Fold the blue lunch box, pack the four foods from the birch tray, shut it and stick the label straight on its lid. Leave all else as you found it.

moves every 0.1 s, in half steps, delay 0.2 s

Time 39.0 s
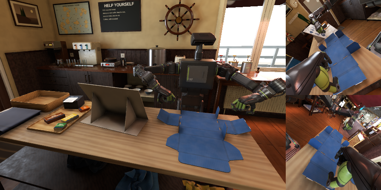C521 R538601472511599497595488472030t516516607i516578608m506544575r490540566l479539559e490561550 L641601439489599503596511473030t516484607i516422607m506456574r490460566l479461560e704587485

R501498503 Li500500501
Lt501502504i500497506m500500504r500500501
Lt503509512i501489514m499499520r500502512l501501504
Lt500518516i502479516m498478542r498492537l501500525
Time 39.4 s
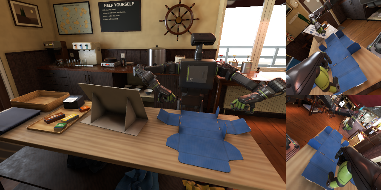C521 R539601472511599497595488472030t516516607i516578608m506544575r490540566l479539559e490561550 L641601439489599503595512473032t516485609i516420611m506457577r490460567l479461560e704587485

Lt498524512i504477510m498445545r497461554l497477546
Lt499519505i505486503m499446530r496435542l492442540
Li504494500m500461510r498448521l492440520
L501498503t499504499i502499500m500481500r501471501l495458499
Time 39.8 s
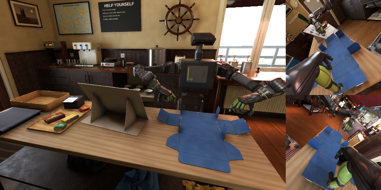C521 R539601472511599497595488472030t516516607i516578608m506544575r490540566l479539559e490561550 L641601439489599503595512473094t516509623i520395624m504407626r487415624l474426609e704587485

Lr501487498l500482493
Ll500492496
R521496496501500503500t499495507i499509512 L507500499501500505500t500484501i500512501m500512500r500508499l501509504
R562490480501500505500t500488515i499520518 L524504495503500515500t500482501m500512500r500511499l500511505
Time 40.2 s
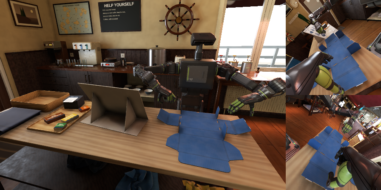C521 R539601472511599497595488472030t516516607i516578608m506544575r490540566l479539559e490561550 L641601439489599503595512473096t515512623i521394624m504394625r487395622l472399604e704587485

R594486468501500510500t497476515i499523514e532476440 L537510491506500522500t500484501i500513500m500512500r500511499l501510504
R608484465503502511500t499478509e542470430 L543512490507502525500t500486500i500511500m500512500r500511500l501511502e517510514
R607486466503502511500t501485502i501508499e549476427 L540510491508502526500t500486500i500513500m500512500r500513500l500512501
R604490467501500510500t501495500e556476426 L538506490506500526500t500492500i500513500m500512500r500513500
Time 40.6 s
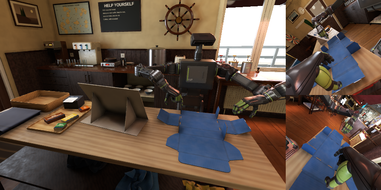C521 R555599466505600499596495471064t514494623i515602625m506544575r490540566l479539559e496557539 L646604437475597507593526473068t515493624i521410625m504409625r488408621l473411609e708590487

R595512471501500507500t500497500e556488435 L528510495504500521500t500496500i500511500m500512500r500512500l499502499
R584542479i500501500 L514504499503500511500t500498500i500505500m500505500r500505500l500503500
R575566485 Li500504500m500505500r500504500l500503500
R571574488 L496496502t500497500
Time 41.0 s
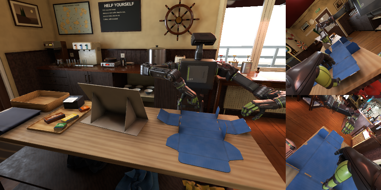C521 R578604459499600500596501471073t515487623i516606624m506544575r490540566l479539559e508555524 L652605436460591511587541474045t515483624i521424625m504423625r488424621l472421609e709591489

R559560490 Lt500494499i500504499m500503499
R530530496 Lt500498500i500501500m500501500
Lt500492499i500504499m500503499
R498496503 Lt500502501i500499501m500500501
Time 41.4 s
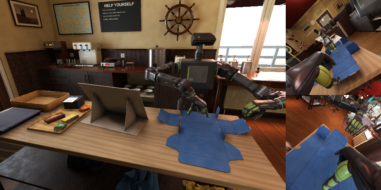C521 R588615457499600500596501471073t515487623i515606624m506544575r490540566l479539559e515561518 L652605436461591511587541474038t515479624i521427625m504426625r488425621l472423609e709591489

R498496503500500500500 Lm500499500
hold
Li500499500
hold
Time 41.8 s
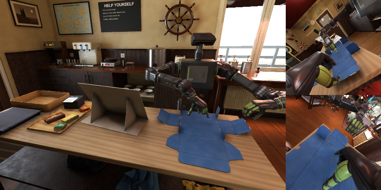C521 R588615457499600500596501471073t515487623i515606624m506544575r490540566l479539559e515561518 L652605436461591511588541474039t515480625i521426626m504426625r488425621l472423609e709591489

hold
hold
hold
R496498502 L496496502
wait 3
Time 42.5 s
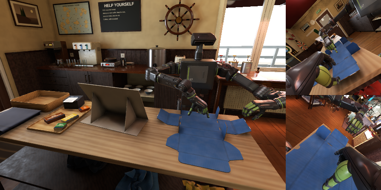C521 R588615457499600500596501471073t515487623i515606624m506544575r490540566l479539559e514561518 L652605436461591511588541474040t515481625i521426626m504425625r488425621l472423609e709591489

R495524504e498506499 L499534506
R494548503 L499568506
R494550503 L498570503
R498538503 L498550503
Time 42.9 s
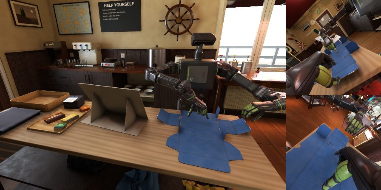C521 R587620457499600500596501471073t515487623i515606624m506544575r490540566l479539559e514563518 L652613436461591511588541474040t515481625i521426626m504425625r488425621l472423609e709594491

R498532503 L500526504
R499528502
R498528503
Rt500503501
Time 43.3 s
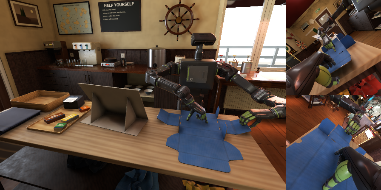C521 R588625457500600499596500471074t515486622i515605624m506544575r490540566l479539559e514566518 L652619437461591511587541474040t515481625i521426626m504425625r488425621l472423609e708597492

hold
Rt500504502
Rt500505502
hold
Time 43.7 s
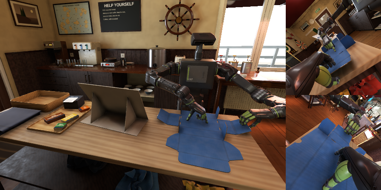C521 R588625457500600499596499471075t515485622i515605624m506544575r490540566l479539559e515567518 L652619437461591511588541474040t515481625i521426626m504425625r488425621l472423609e708597492

Rt500506502i500501500 L499500497
hold
Rt500507502 L499500497
hold
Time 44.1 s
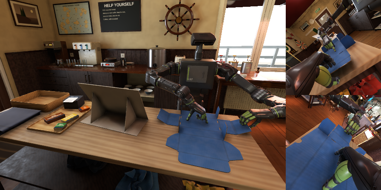C521 R588625457500600499596499471075t515485622i515605624m506544575r490540566l479539559e515567518 L652620436461591511588541474040t515481625i521426626m504425625r488425621l472423609e708597492

Rt500508502 L498498499
hold
Rt500509503 L496498500501500498500t500494500i500506500m500504500r500505500l500504500
R495526504 L490496501499500497500
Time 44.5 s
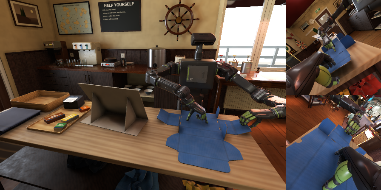C521 R588625457500600499596500471074t515485622i515606624m506544575r490540566l479539559e515566518 L652620436461591511588541474040t515481625i521426626m504425625r488425621l472423609e708597491

Rt500509503 L487494502t500494500i500506500m500504501r500505500l500504500
Rt500509503 L486494504499500497500t500495500i500506500m500504501r500505500l500505500
Rt500509503 L486494504499500497500t500495500i500506500m500505500r500505500l500505500
L487492502499500497500t500495500i500506500m500506500r500505500l500505500
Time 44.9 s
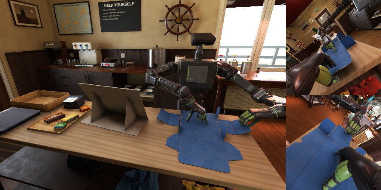C521 R587625457500600499596500471074t515487623i515606624m506544575r490540566l479539559e515566518 L650619437463592511588539474026t515474625i521434626m504431626r488432621l472429609e708597491

R497524505t500509503 L487492502499500497500t500499500i500506500m500506500r500505500l500505500
L486494504499500497500i500506500m500506500r500505500l500506500
Rt500509503 L486494504499500497500i500506500m500506500r500505500l500506500
Rt500510503 L488494505499500497500i500506500m500506500r500505500l501506500
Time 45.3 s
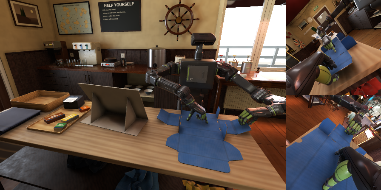C521 R587625457500600499596500471073t515487623i515606623m506544575r490540566l479539559e515566518 L647617437465593510589537474018t515472625i521441626m504438626r488438621l472436609e707597491

L486492504499500497500i500506500m500506500r500505500l501506500
L486492504499500497500i500506499m500506499r500505500l500506500
Ri501499500 L487492502m500506499r500505500l500506500
L487494502499500497500t500495499m500501499r500509500l500508500
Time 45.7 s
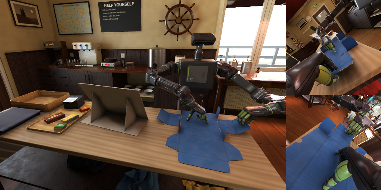C521 R587625457500600499596500471073t515487623i515606623m506544575r490540566l479539559e515566518 L645616438466594509590535473011t515473625i521448625m504445625r488444622l472443610e707596491

L486494504t501489497i499504498m500501499
L486494504499500497500t501482495i499507497m500501498
L486496504499500497500t502480493i499509496m500504498
Rt500511502 L486494504499500497500m500503499r501503499
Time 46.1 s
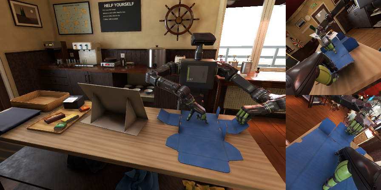C521 R588625457500600499596500471073t515487623i515605624m506544575r490540566l479539559e515566518 L643615439468594509590533473003t516467623i521451624m504447624r487451622l472450610e706596490

L489496503t501484495i499508497r501504498
L494498503i499509496m500502499l500501500
Rt500512503i501500500 Lm500502499
hold
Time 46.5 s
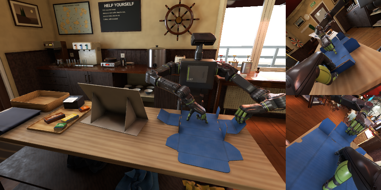C521 R587625457500600499596500471073t515487622i515605624m506544575r490540566l479539559e515566518 L641614439469595508591532473000t515465623i520452624m504450623r488451622l472450610e706596490

Lm500501500
L497498501501500498500
L486480504498500487500
L473462507493500475500
Rt500513504 L462452510491500472500
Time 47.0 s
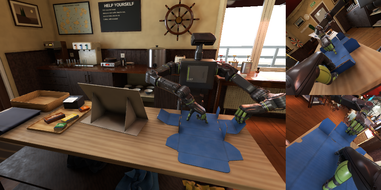C521 R588625457500600499596500471073t515487622i515606624m506544575r490540566l479539559e515566518 L640613439473596508592529473000t515465623i520452624m504450623r488451622l472451610e705595489

L456454512492500474500
Ri501500499 L454460513492500474500l500501499
Ri501501499 L451464513492500474500i500509497
R497526505 L445468515493498475500l501502499e461462471
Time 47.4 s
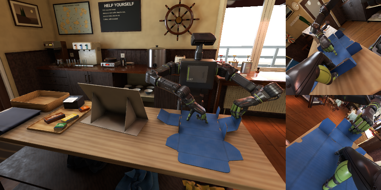C521 R587625457500600499596500471072t515488623i515606624m506544575r490540566l479539559e515566518 L633604442493600501595507471000t515465623i520452624m504450623r488451622l472450610e700588483

Ri501502499 L445474515493498475500e456464472
L443482516492500474500i499508496
Ri501502499 L440490516492500474500
L440496516492500477500
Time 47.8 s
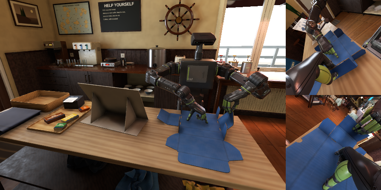C521 R587625457499600499596500471072t515488623i515606623m506544575r490540566l479539559e515566518 L624599445510599497595490472000t515465623i521452625m504450623r488451622l472450610e690581477

Ri502503498 L445500515493498480500
L463502509495498488500
hold
hold
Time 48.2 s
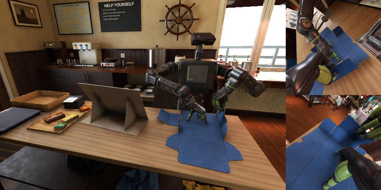C521 R587625457499600499596500470072t515488623i515607623m506544575r490540566l479539559e515566518 L612597448527596491592472472000t515465623i521452624m504450623r488451622l472449610e679577474

hold
L527502490504500514500t501487495i499507497
Ri501503498 L551504483507500525500t501494499i500503499r500501499l500501500
L565508479509498528500t500501500i500499500m500499500r500499500l500499500
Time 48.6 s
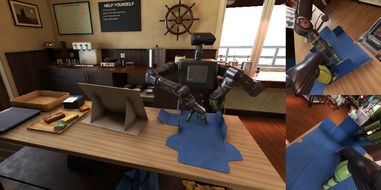C521 R587625457499600499596501470072t515489623i515607623m506544575r490540566l479539559e515566518 L613597448524597492593475472000t515465623i520452624m504450623r488451622l472449610e681578475

Rt500510502 L565512479510498531500t500503500i500497500m500497500r500497500
L564516481509498533500t500504500i500494500m500495500r500495500l500497500
Ri501503498 L561514482509498533500t500514500i500481501m500482501r500482501l500476500
L553492484508500526500t500520500i500478501r500477501l499477500
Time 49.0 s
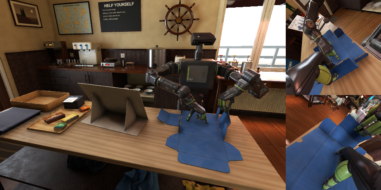C521 R587625457499600499596501470073t515488623i515607623m506544575r490540566l479539559e515566518 L624599444505600498596494471003t515468624i520451624m504449623r488449622l473448610e695584480

Rt499510503 L539466488506500517500t500515501i500481501m500483502r500482500l500484499
L524444498501500510500t500506500m500490501r500490499l501493499
L514438512501500503500t500496500l501496499
L496458548499500497500t500495500
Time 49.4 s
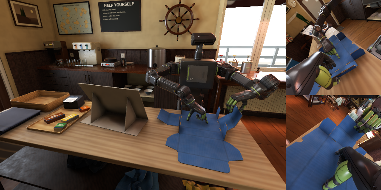C521 R587625457499600499596501470073t515488623i515607623m506544575r490540566l479539559e515566518 L634596442488599503595512472042t515486624i520428625m504430625r487427622l472427610e701584482

L478484582499500493500e528506516
L471498599498500492500e528506516
L470500600498500492500
L471500599500500491500
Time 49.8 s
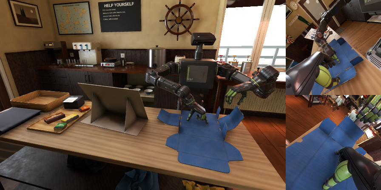C521 R587625457499600499596501470072t515488623i515607623m506544575r490540566l479539559e515566518 L632588454491600502595509472040t515481624i521426626m504426625r487425622l473423609e705584484

Rt500509502 L474506591500500491500
L481538561
L491566527
Rt500508502 L498552508
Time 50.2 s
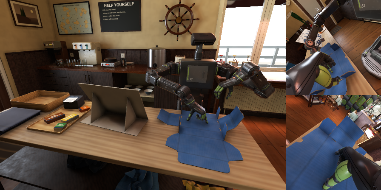C521 R587625457499600499596501470073t515488623i515608623m506544575r490540566l479539559e515566518 L627592475497600500596503472040t515481624i521426626m504426625r487425622l473423609e708586487

L500520500
hold
Ri502504498
L499502497
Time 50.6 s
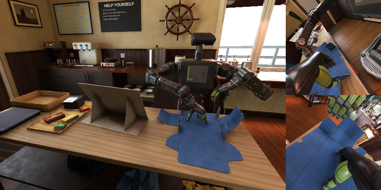C521 R587625457499600499596501470073t515488623i515608623m506544575r490540566l479539559e515566518 L627598476497600500596503472040t515481624i521426626m504426625r487425622l473423609e709590489

Rt500509502 L503516495500502500500
L504532493
L504542493
Rt501508502i502503498 L503542495
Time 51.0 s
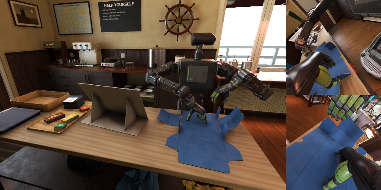C521 R587625457499600499595501470073t515488623i515608623m506544575r490540566l479539559e515566518 L627602475497600500596503471040t515481624i521426626m504426625r487425622l473423609e710591490

L501542498
L500538500
L500524500
L500508500498502499500
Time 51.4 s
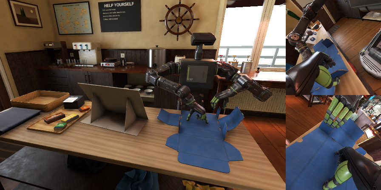C521 R587625457499600499596501470073t515488623i515608623m506544575r490540566l479539559e515566518 L628611474497600501596504471040t515481624i521426626m504426625r487425622l473423609e712595494

hold
Rt501507502 L497498501500500500500
Rt500507502 L498498499
Lt500495500i500506500m500505500r500505500l500505500
hold
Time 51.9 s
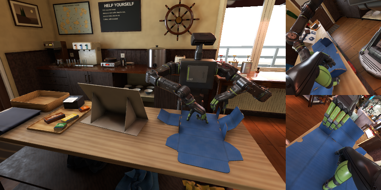C521 R587625457499600499596501470073t515488623i515608623m506544575r490540566l479539559e515566518 L628612474497600500595503470040t515481624i521426626m504426625r487425622l473423609e712595494

Rt500506501 Lt500495500i500506500r500505500l500505500
Lt500496500i500506500m500505500r500506500l500505500
Lt500496500i501506500r500505500l499505500
Lt500496500i501506500m500505500r500506500l499505500
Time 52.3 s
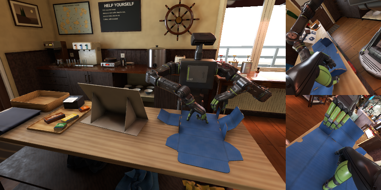C521 R587625457499600499596501470073t515488623i515608623m506544575r490540566l479539559e515566518 L628612474497600500595503470027t515475624i521434626m504432625r487432622l473430609e712595494

Rt500505501 Lt500496500i500506500m500505500r500506500l500505500
Lt500496500i500506500m500505500r500506500l500505500
Ri502502499 Lt500496500i500506500m500505500r500506500l500505500
Ri502502499 Lt500496500i500507499m500505500r500506500l500505500
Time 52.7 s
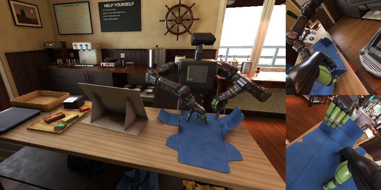C521 R587625457499600499596501470073t515488623i515608623m506544575r490540566l479539559e515566518 L628612474497600500595503470017t515471624i521441626m504438625r487439622l473435609e712595494

Rt500504501 Lt499495500i500507499m500505500r500506500l500505500
Lt499495500m500505500r500506500l500505500
Lt500495500i500503500m500505500r500505500l500505500
Lt500495500m500505500l500505500
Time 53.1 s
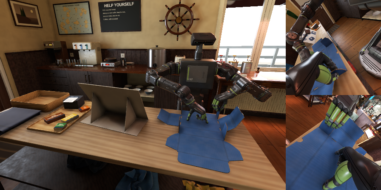C521 R587625457499600499596501470073t515488623i515608623m506544575r490540566l479539559e515566518 L628612474497600500595503470005t515466624i521449625m504443625r487446622l472441609e712595494

Rt500504501 Lt500499500i499500500m500501500r500504500l500507500
Lt501492497i499504498m500500499
Lt502485494i499508496m500501498r501504498
Lt502479492i499510496m500503498r501505498
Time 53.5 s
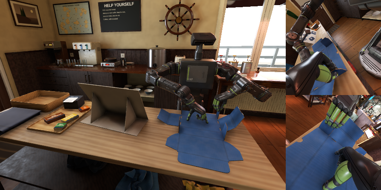C521 R587625457499600499596501470073t515487623i515608623m506544575r490540566l479539559e515566518 L628612474497600500595503470002t515464625i521449625m504447625r487449623l472448609e712595494

Lt502481493
Li499510496m501503499l500501500
hold
Lr501506497
Lm500502499
